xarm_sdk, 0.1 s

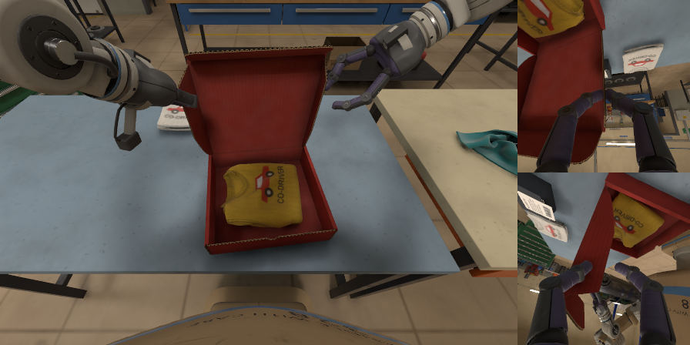R 477 -154 265, -4 72 -69, -92 -30 -26, 34, tips 0 -26 146, 0 25 146. L 439 143 270, 72 -14 -68, 21 98 2, 0, tips 0 8 146, 0 -6 146. Base. Head 0 52. Camera 104 -1 483, 61 0 -79, 0 -100 0
right.set_servo_cartesian([476.7, -154.4, 264.6, -159.6, 42.6, -58.0])
right.set_gripper_position(227)
right.move_thumb(0.0, -25.8, 145.9)
right.move_index(0.0, 24.6, 146.4)
left.set_servo_cartesian([439.5, 143.0, 270.5, 178.2, 47.4, 166.4])
left.set_gripper_position(0)
left.move_thumb(0.0, 8.2, 146.1)
left.move_index(0.0, -6.0, 145.8)
base.move(0.0, 0.0, 0.0)
head.move(-0.1, 52.0)

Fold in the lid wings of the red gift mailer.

right.set_servo_cartesian([475.7, -151.9, 264.2, -159.6, 42.6, -57.6])
right.set_gripper_position(236)
right.move_thumb(0.0, -27.1, 146.2)
right.move_index(0.0, 24.6, 146.3)
left.set_servo_cartesian([439.2, 135.7, 271.0, 178.6, 47.4, 171.1])
left.move_thumb(0.0, -3.7, 140.5)
left.move_index(0.0, 7.8, 139.2)
